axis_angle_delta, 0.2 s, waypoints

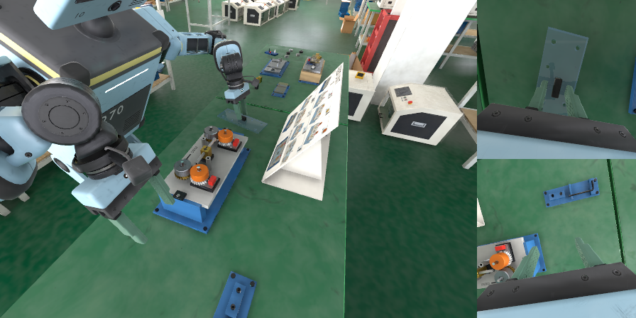R 478 -310 196, 31 0 -95, 1 -100 0, 71. L 416 309 32, 26 -6 -96, -22 -97 0, 34. Base. Camera 683 -446 533, -25 68 -69, 93 36 2

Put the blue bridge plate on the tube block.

right position: 0.0 0.0 0.0
left position: 0.0 0.0 -0.7; rotation: 0.06 -1.00 0.01 0.1
base: 0.0 0.0 0.0
